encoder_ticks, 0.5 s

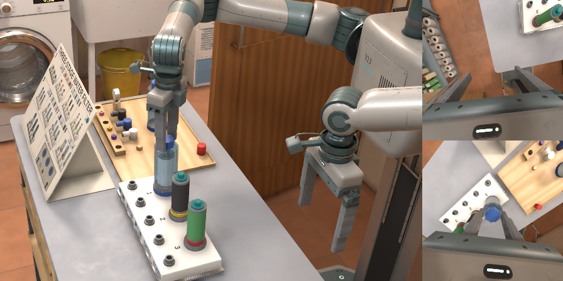R joints 96 30 -92 93 -84 91 -72, 641 -135 206, 0 0 -100, -70 -71 0, 50. L joints -24 130 27 122 -59 70 -136, 468 353 307, 0 0 -100, 0 -100 0, 128. Torso joints 761. Base. Camera 1021 1113 1110, -31 -76 -57, -94 34 6
3146,2385,1000,3107,1088,3080,1230,50,1776,3527,2360,3436,1372,2843,505,128,761,0,0,2048

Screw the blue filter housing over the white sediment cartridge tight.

3145,2383,1002,3104,1089,3083,1019,29,1776,3528,2361,3435,1373,2844,505,128,760,0,0,2048
